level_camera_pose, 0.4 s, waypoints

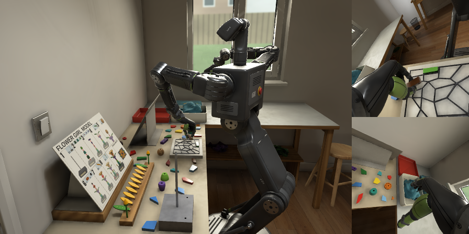R 225 321 1729, 0 100 0, -82 0 58, 96, tips 15 -12 123, 21 106 124, 4 106 125, -13 107 122, -28 104 102. L 75 607 1456, 1 100 0, -91 1 -41, 6, tips 14 -31 124, 16 -60 125, 7 -44 67, -10 -42 59, -21 -40 54. Base. Camera 1438, -1 31 95, 100 2 0
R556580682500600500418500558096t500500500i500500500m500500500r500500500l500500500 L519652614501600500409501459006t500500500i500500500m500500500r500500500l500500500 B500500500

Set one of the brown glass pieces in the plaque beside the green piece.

L524653615501600499400501493000t501494498i501505498
